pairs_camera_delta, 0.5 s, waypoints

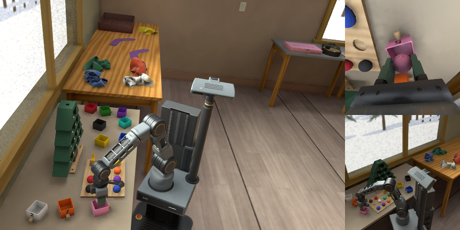R -360 419 1510, -13 85 51, 35 52 -78, 40. Base. Camera 1261, 13 -85 -51

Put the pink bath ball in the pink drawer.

position x=-3 y=+17 z=+10 rotation rx=-0.1 ry=+0.0 rz=+0.0 grip=+15 | base forward=+0 left=+0 turn_left=+0.0
